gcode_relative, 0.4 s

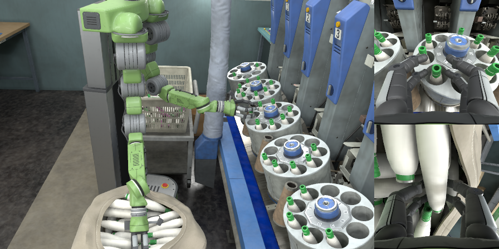R 219 -639 585, 18 -65 -74, 32 -67 67, 27, tips 19 -23 145, 18 21 145, -18 24 146, -18 -24 145. L 603 99 864, 98 18 -7, 18 -98 -1, 35, tips 19 26 146, 18 -25 146, -18 -26 147, -18 26 147. Base. Camera 464 -1323 1566, -12 86 -50, 99 15 3

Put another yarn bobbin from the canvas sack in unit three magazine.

T1 G91 G1 X-8.2 Y-4.5 Z29.9 A-4.7 B8.2 C-0.4 S12.6
T2 G91 G1 X-8.8 Y-2.6 Z24.7 A-0.1 B-0.1 C-0.3 S51.7
T2 M100 (thumb) 0.0 9.5 0.0
T2 M100 (index) 0.0 -8.9 -0.1
T2 M100 (middle) 0.0 -8.9 0.0
T2 M100 (ring) 0.0 7.9 0.1
